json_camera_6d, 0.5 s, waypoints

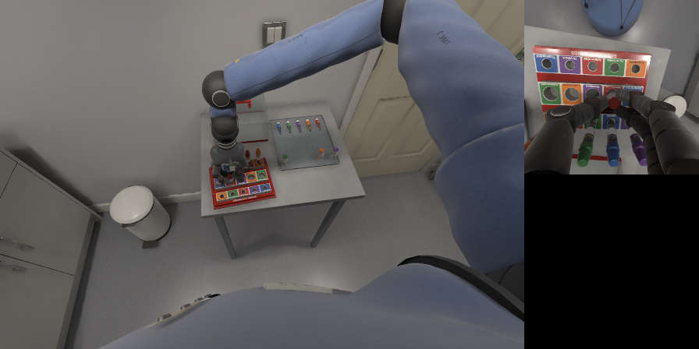R -115 3 886, -4 55 83, -98 15 -15, 10, tips 0 -17 177, 15 16 179, -15 16 178. Base. Head -8 57. Camera 1672, 0 -54 -84
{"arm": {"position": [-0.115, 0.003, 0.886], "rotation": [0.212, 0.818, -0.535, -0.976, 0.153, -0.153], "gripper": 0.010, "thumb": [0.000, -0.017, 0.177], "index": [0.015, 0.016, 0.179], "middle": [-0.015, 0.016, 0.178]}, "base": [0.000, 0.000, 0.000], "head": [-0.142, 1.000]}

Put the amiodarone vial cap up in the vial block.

{"arm": {"position": [-0.115, 0.003, 0.886], "rotation": [0.212, 0.813, -0.542, -0.976, 0.146, -0.163], "gripper": 0.021, "thumb": [0.000, -0.022, 0.177], "index": [0.015, 0.022, 0.179], "middle": [-0.015, 0.022, 0.178]}, "base": [0.000, 0.000, 0.000], "head": [-0.142, 0.997]}
